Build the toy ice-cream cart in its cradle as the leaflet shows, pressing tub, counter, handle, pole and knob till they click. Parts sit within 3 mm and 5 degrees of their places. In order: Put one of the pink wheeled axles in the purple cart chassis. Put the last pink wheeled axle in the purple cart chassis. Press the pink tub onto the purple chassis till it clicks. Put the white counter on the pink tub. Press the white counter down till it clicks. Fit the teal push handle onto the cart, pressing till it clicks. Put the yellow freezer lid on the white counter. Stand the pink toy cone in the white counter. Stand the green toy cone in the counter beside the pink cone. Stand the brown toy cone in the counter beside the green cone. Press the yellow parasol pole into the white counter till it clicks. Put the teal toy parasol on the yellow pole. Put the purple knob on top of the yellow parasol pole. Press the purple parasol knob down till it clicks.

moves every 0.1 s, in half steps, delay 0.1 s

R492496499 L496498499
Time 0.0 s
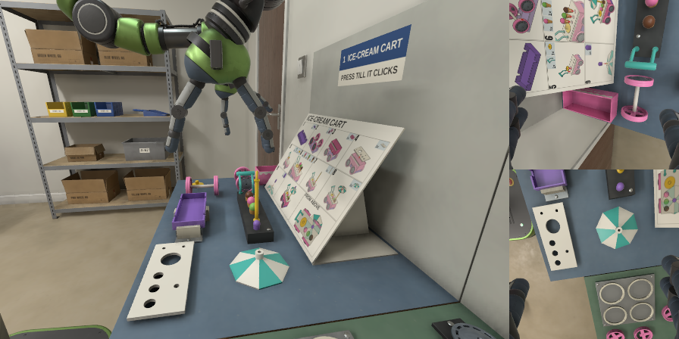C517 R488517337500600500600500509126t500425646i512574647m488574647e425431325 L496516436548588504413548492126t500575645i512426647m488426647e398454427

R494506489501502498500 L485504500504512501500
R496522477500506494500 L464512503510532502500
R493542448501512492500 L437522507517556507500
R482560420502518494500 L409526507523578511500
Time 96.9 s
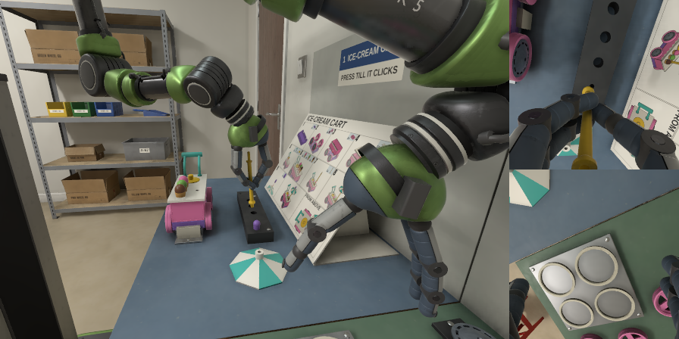C517 R531549303483598502597518483126t500425646i512574647m488574647e484452306 L499546378510599503594490532000t500506645i512496646m488494646e404488414

L417444508500512500500
L410446510499512502500
L406450510499514502500
L406458508499514502500
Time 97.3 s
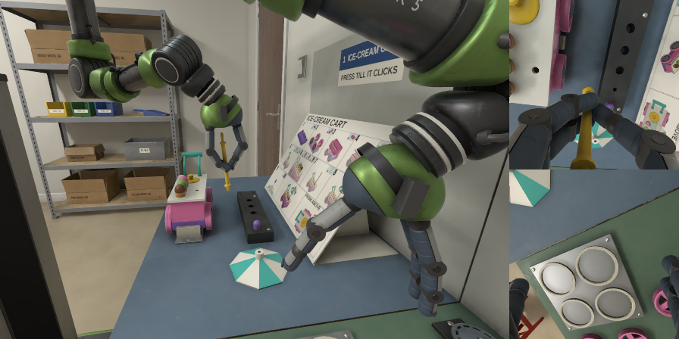C517 R531549303483598502597518483126t500425646i512574647m488574647e484452306 L484536379510599502596490524000t500506645i512496646m488494646e392489421

L415470507500512500500
L435488507500508500500
L459506505500506500500
L480516503
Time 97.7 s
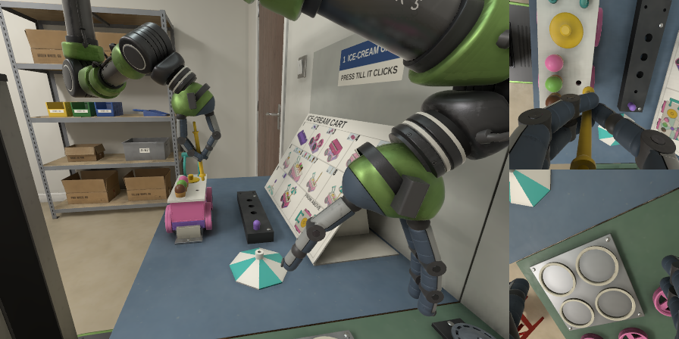C517 R530549303483598502597517483126t500425646i512574647m488574647e484452306 L470531380510599502598490518000t500506645i512496646m488494646e381488429

L491514501
L497508501
L497504501
hold
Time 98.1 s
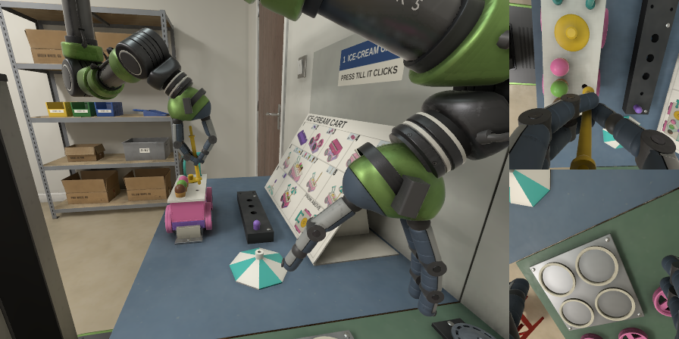C517 R531549303483598502597518483126t500425646i512574647m488574647e484452306 L469534380510599501598490516000t500506645i512496646m488494646e379488431

hold
hold
L500500500494500509500
L502504501490502515500
L502510501490502515500
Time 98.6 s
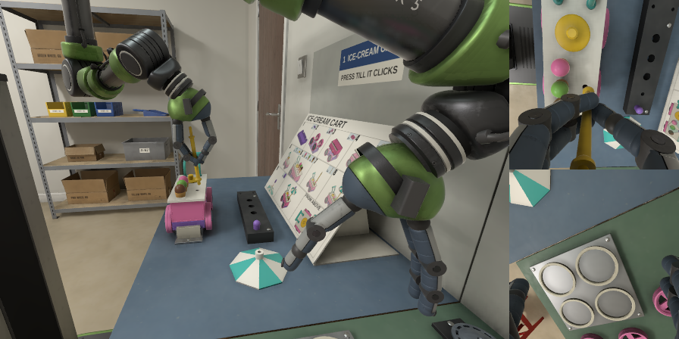C517 R530549303483598502597517483126t500425646i512574647m488574647e484452306 L469534380509600501598491517000t500506645i512496646m488494646e379488431

L499516502
L497518501
L497518501
L497518501
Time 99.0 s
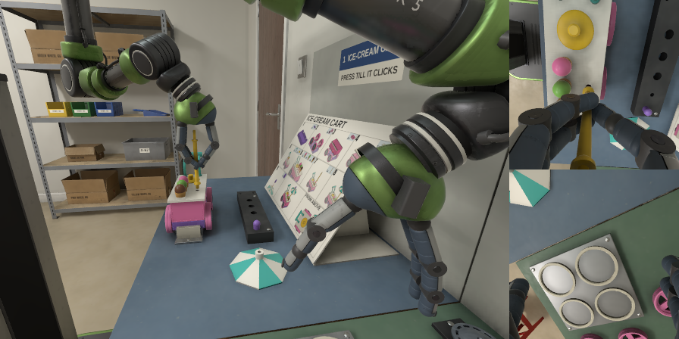C517 R531549303483598502597518483126t500425646i512574647m488574647e484452306 L469537380502600496599499516000t500506645i512496646m488494646e380488429

L497516501
L497510501
hold
hold
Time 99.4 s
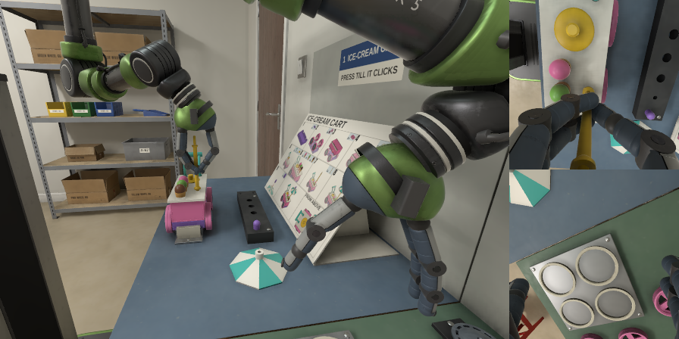C517 R530549303483598502597517483126t500425646i512574647m488574647e484452306 L469540380502600496599499516000t500506645i512496646m488494646e380488429

hold
L497506501504500495500
L496512499507500492500
L496514499508500490500
L496512500507500492500
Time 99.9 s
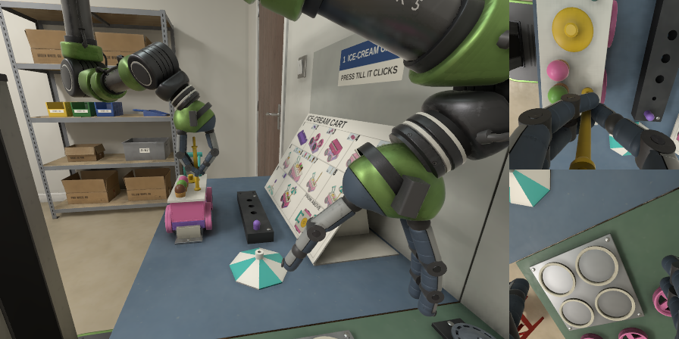C517 R531549303483598502597517483126t500425646i512574647m488574647e484452306 L469541380504600498599496516000t500505645i512496646m488495646e380488430

hold
L497504501
L497502501501500498500
hold
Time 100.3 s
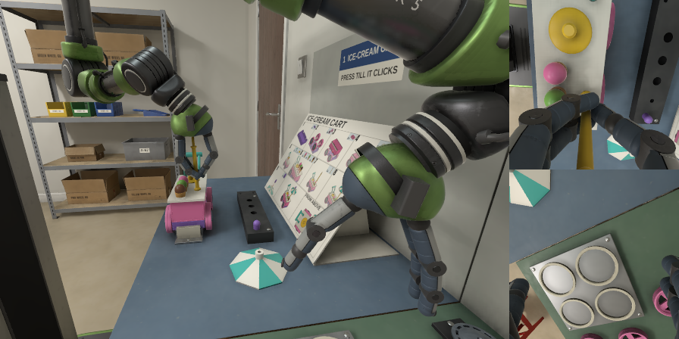C517 R531549303483598502597517483126t500425646i512574647m488574647e484452306 L469542380507600502598492516000t500505645i512496646m488495646e380488430

hold
L497506501
L497512501
L497518501
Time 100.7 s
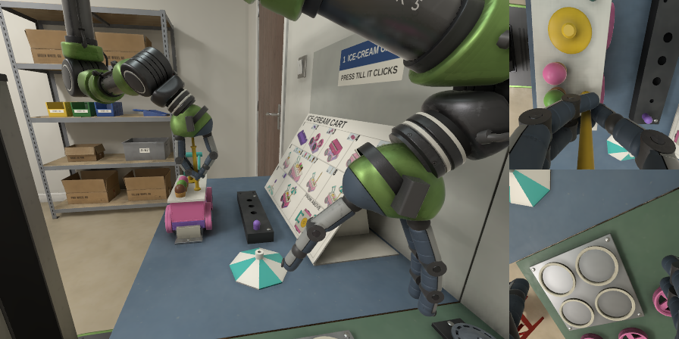C517 R531549303483598502597517483126t500425646i512574647m488574647e484452306 L469543380508600502598492516000t500505645i512496646m488495646e379488430

L497518501
L497520501
L497524503
L497524503
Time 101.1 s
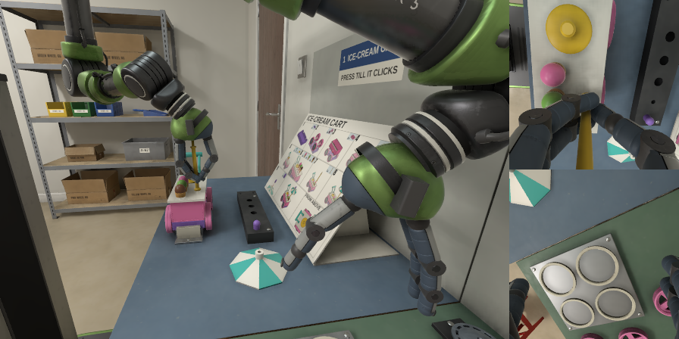C517 R530549303483598502597517483126t500425646i512574647m488574647e484452306 L469544380508600502598491516000t500505645i512496646m488495646e380488430

hold
hold
hold
hold
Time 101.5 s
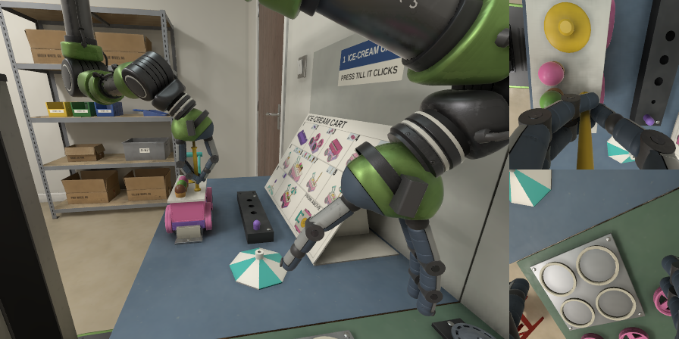C517 R530549303483598502597517483126t500425646i512574647m488574647e484452306 L470545380508600502598492516000t500505645i512496646m488495646e380488430

L494512504t500500499i500500499m500499500
L494500504t500507500i500493500m500493500
L494490504497498501500t500515501i500485501m500486501
L492480503497500503500t500516501i500483501m500485501
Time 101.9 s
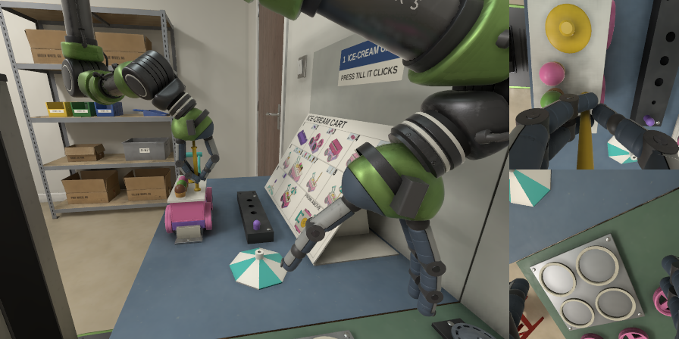C517 R530549303483598502597517483126t500425646i512574647m488574647e484452306 L469544380507600502598493516000t500509644i512493646m488492646e380488430

L491470501498500506500i500485501m500486501
L491464501497500507500i500493500m500493500
L494460500497500507500t500502500m500498500
L494454500497500507500
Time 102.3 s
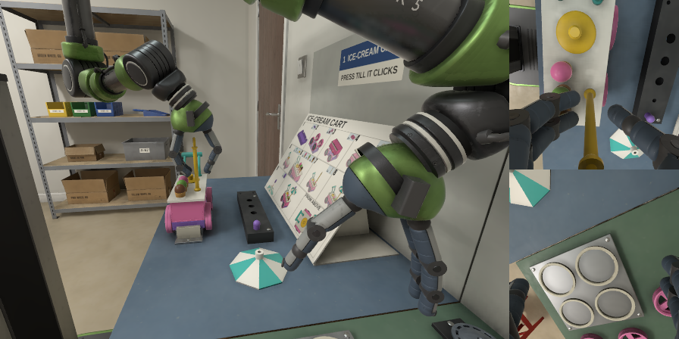C517 R531549303483598502597518483126t500425646i512574647m488574647e484452306 L468539380503600501599497516028t500522645i512478647m488477647e380488430

L496434499
L498414499
L497402501
L499404497
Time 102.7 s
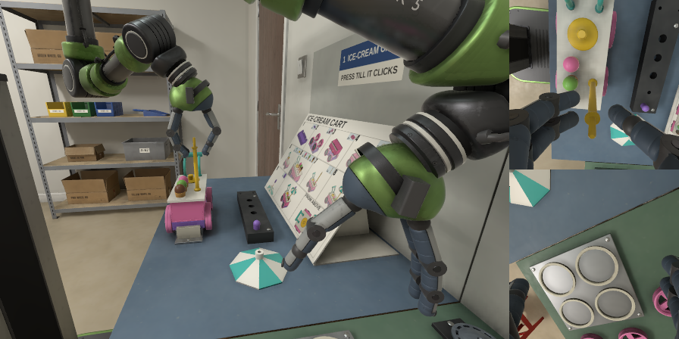C517 R531549303483598502597518483126t500425646i512574647m488574647e484452306 L468526380501600500599499516028t500523645i512478647m488478647e382488428

L509424482501504503500
L524452460500510504500
L544494442500516504500
L560528429501520503500
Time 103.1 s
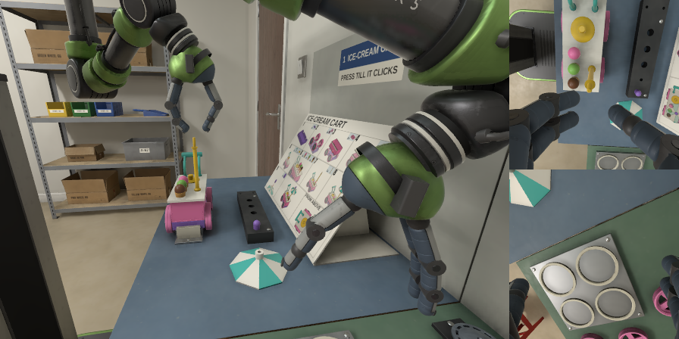C517 R530549303483598502597517483126t500425646i512574647m488574647e484452306 L470514375499600500599501512028t500523645i512478647m488478647e388489423

L567558428500524500500
L568572432499524497500
L563578439499524497500
L561578444499522497500
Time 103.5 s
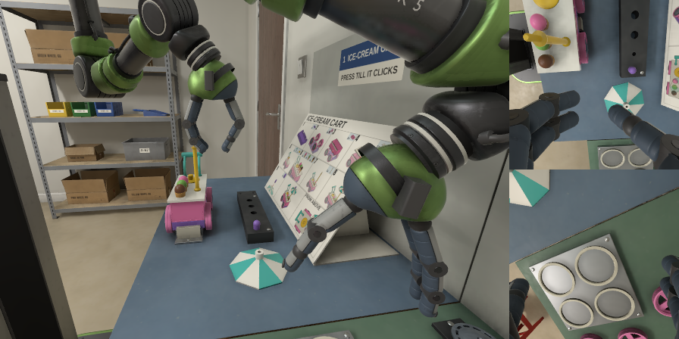C517 R531549303483598502597518483126t500425646i512574647m488574647e484452306 L483525362498600501600502498028t500523645i512478647m488478647e399488415

L557576447497522497500
L556574451497520497500
L553570454497520497500
L549568457499518497500
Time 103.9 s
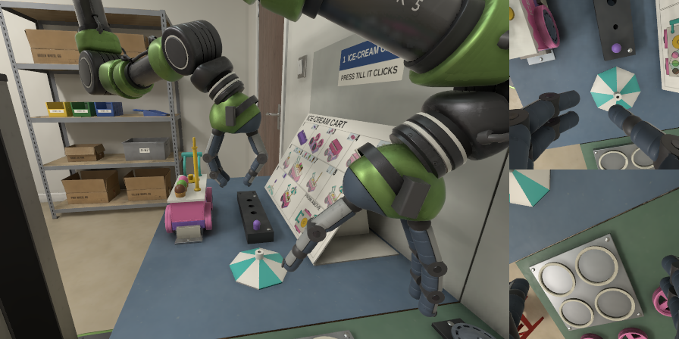C517 R531549303483598502597517483126t500425646i512574647m488574647e484452306 L494538352499600501599501485028t500523645i512478647m488478647e407487409

L543566461498516499500
L539562466498514499500
L530550473499512497500
L520540482499508497500
